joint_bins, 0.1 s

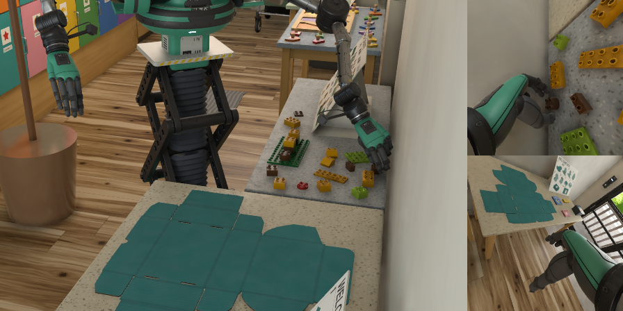R joints 16 138 -53 129 -24 5 141, 329 -461 241, 0 0 -100, 100 0 0, 96, tips 15 -12 123, 21 106 124, 4 106 125, -13 107 122, -28 104 102. L joints 71 44 -101 69 32 -40 47, 614 341 29, 6 39 -92, -99 14 -1, 46, tips 15 -16 124, 24 -77 126, 7 -77 125, -10 -41 66, -22 -40 59. Torso joints 312. Base. Camera 1891 -763 843, -81 40 -44, 44 90 2

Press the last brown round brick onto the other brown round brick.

128 128 128 128 128 128 128 255 128 128 128 128 128 128 128 128 128 128 128 128 128 128 128 127 127 128 127 127 129 129 121 128 128 128 128 128 128 128 128 128 128 128 128 128 128 128 128 128 128 128
